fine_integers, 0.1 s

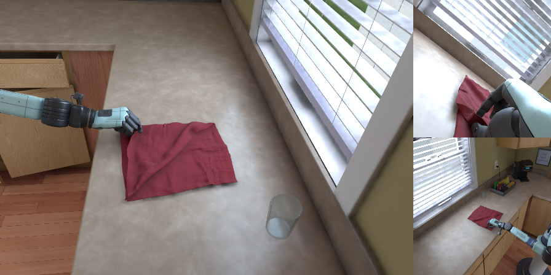R 107 615 936, 34 48 -81, 46 66 59, 2, tips 15 34 124, 16 59 125, 6 44 74, -10 40 66, -22 39 60. Camera 807 187 1614, -51 56 -65, 70 72 7
10660,61536,93645,8434,26931,8753,228,1538,3420,12421,1605,5933,12544,649,4362,7443,-987,4006,6609,-2164,3910,5972

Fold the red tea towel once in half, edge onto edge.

10517,61309,93485,8436,26931,8747,47,1538,3820,12422,1652,5486,12547,643,4428,7426,-990,4010,6593,-2123,3851,5982
